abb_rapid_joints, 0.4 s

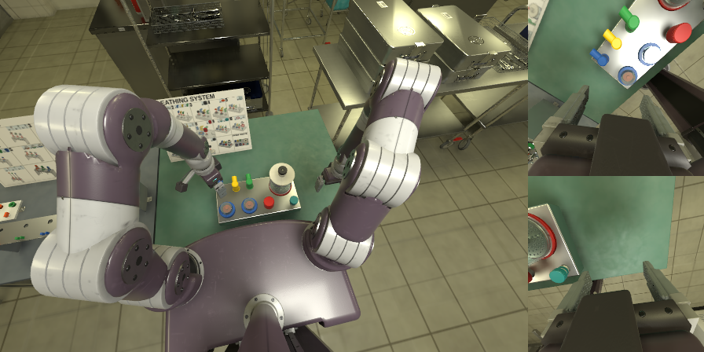R joints 33 29 32 117 -14 2 -19, 295 -343 144, 0 -1 -100, 0 -100 1, 94. L joints -17 5 40 111 2 23 -43, 344 100 240, 1 -1 -100, -86 -52 0, 94. Torso joints 848. Base. Camera 5 -14 884, 46 -9 -88, -20 -98 0
T_ROB_R: MoveAbsJ [32.9,29.2,31.5,117.2,-13.7,1.6,-19.0], vmax, fine, tool0;
T_ROB_R: g_MoveTo 94.0;
T_ROB_L: MoveAbsJ [-16.9,5.2,39.7,111.2,1.5,22.9,-43.4], vmax, fine, tool0;
T_ROB_L: g_MoveTo 93.7;
Set_torso [847.7];
Set_base [0.0,0.0,0.0];

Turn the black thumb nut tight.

T_ROB_R: MoveAbsJ [32.8,29.1,31.7,117.0,-13.8,1.7,-18.9], vmax, fine, tool0;
T_ROB_R: g_MoveTo 93.6;
T_ROB_L: MoveAbsJ [0.8,1.5,40.8,116.2,0.2,20.7,-24.6], vmax, fine, tool0;
T_ROB_L: g_MoveTo 94.0;
Set_base [0.1,0.1,0.0];
